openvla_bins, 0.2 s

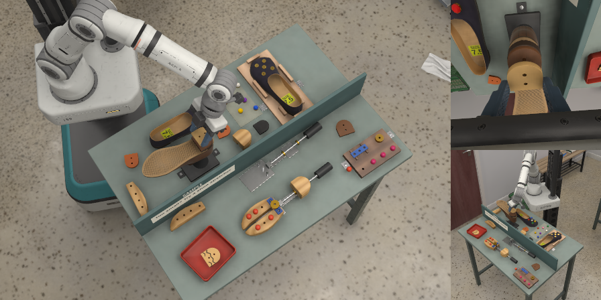R -76 -43 1724, -30 56 77, 56 76 -33, 48. Camera 1766, -4 -38 -92

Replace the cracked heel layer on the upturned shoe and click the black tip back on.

128 129 131 128 128 128 100
